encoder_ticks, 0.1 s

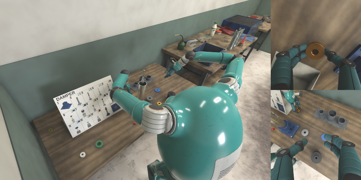R joints 72 85 -56 121 -91 53 -80, 488 -207 248, 39 41 -82, 71 -70 -1, 44, tips 0 -31 146, 12 30 147, -12 30 147. L joints 81 28 -65 51 -106 81 -99, 597 120 40, 0 0 -100, -73 -68 0, 42, tips 0 29 145, 12 -30 146, -12 -30 146. Torso joints 463. Base. Camera -243 507 921, 65 -38 -66, -47 -88 5
2872,3020,1413,3424,1008,2646,1140,44,0,-31,146,12,30,147,-12,30,147,2966,2364,1308,2634,837,2967,927,42,0,29,145,12,-30,146,-12,-30,146,463,0,0,2048

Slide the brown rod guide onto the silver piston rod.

2871,3020,1413,3424,1007,2646,1140,45,0,-31,146,12,31,147,-12,31,147,3002,2382,1318,2666,857,3013,947,28,0,9,138,12,-12,142,-12,-14,142,463,0,0,2048
